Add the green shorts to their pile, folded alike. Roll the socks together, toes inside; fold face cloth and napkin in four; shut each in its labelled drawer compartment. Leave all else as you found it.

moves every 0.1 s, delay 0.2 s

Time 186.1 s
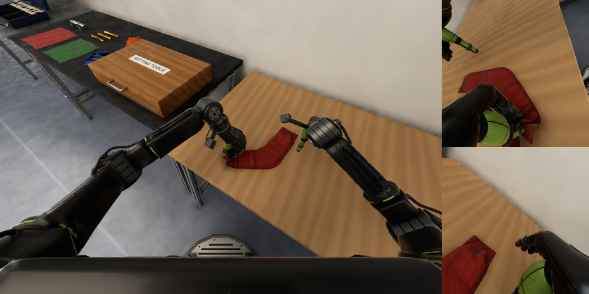C554 R582621351509598517552481583096t515488623i521605624m504606625r488607622l472605602e611597263 L511632340486599501401486509000t515460625i521447626m504448625r487453622l472451609e434593301 E500554

R525489470503497498500e531460463
R524489472503497498500e531448466
R518490477503497498500e524444477
R513492483502498498500e519441489
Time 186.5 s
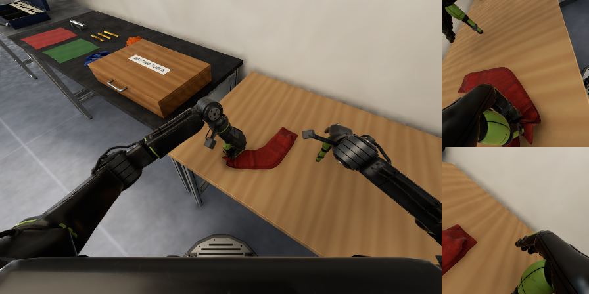C554 R592617340512597523547474584096t515488623i521605624m504606625r488607622l472605602e625583247 L511632341486599501401486509000t515460625i521447626m504448625r487453622l472451609e434593302 E500554

R509494487501498499500e514429504
R507494488501498499500e507413517
R511493484502498499500e497410518
R517491480502498499500e489424509
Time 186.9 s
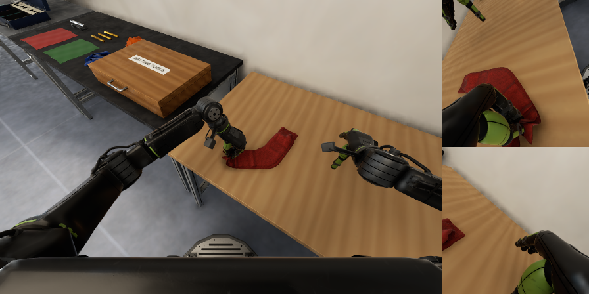C554 R600613331513595527543470585096t515488623i521605624m504606625r488607622l472605602e634556241 L510632341486599501401486509000t515460625i521447626m504448625r487453622l472451609e434593302 E500554

R517492480502499499500e489449500
R513494484
R507496491500500499500
hold
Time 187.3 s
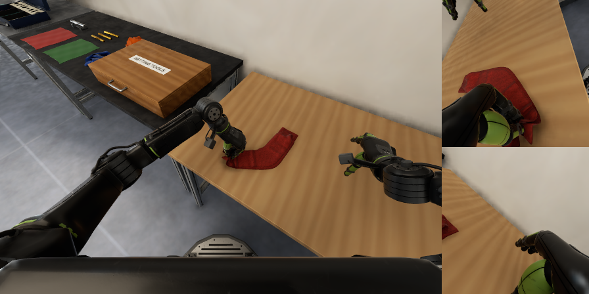C554 R607611323514594531540466585096t515488623i521605624m504606625r488607622l472605602e631524246 L510632341486599501401486509000t515460625i521447626m504448625r487453622l472451609e434593301 E500554

hold
hold
L502497499501500502500
L505496498501500505500
